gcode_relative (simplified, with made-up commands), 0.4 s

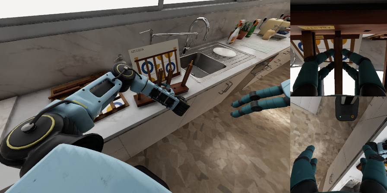R 380 -159 1243, 0 0 -100, 0 100 0, 112, tips 19 -66 131, 19 66 131, -19 66 131, -19 -66 131. L 572 209 1019, 58 77 -25, -79 61 2, 13, tips 19 13 130, 19 -16 131, -19 -13 130, -19 12 130. Base. Head 32 49. Camera 121 40 1466, 56 35 -75, 52 -85 0

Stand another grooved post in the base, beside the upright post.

T2 G91 G1 X0.2 Y-0.2 Z-9.9 A0.0 B0.0 C0.0 S0.2
